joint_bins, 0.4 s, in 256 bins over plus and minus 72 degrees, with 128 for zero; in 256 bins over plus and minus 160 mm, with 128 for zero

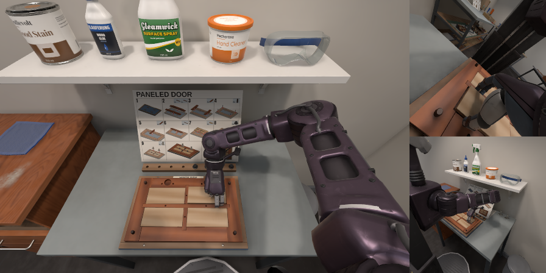R joints 84 30 -120 93 119 -73 -120, 360 -104 45, -1 -1 -100, -99 16 0, 54, tips 13 6 105, 20 73 105, 5 73 106, -9 36 47, -18 35 42. Torso joints 699. Base. Camera 129 -16 619, 66 -12 -74, -17 -98 0

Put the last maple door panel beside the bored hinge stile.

130 129 129 131 129 127 129 125 128 128 128 128 128 128 128 128 128 128 128 128 128 128 128 128 128 128 128
